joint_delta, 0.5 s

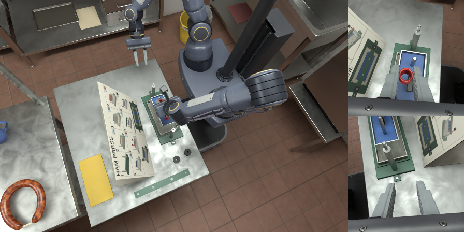R joints 21 16 1 123 29 45 57, 364 -188 186, 11 63 -77, 99 -17 0, 32. L joints -12 20 -7 126 39 35 68, 359 48 203, 5 -63 -77, -100 -8 0, 20. Torso joints 577. Base. Camera 553 422 1102, -23 -30 -93, -91 40 10

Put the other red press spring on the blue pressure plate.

R500500500500500500499500 L463549546503536452495496 B500500500
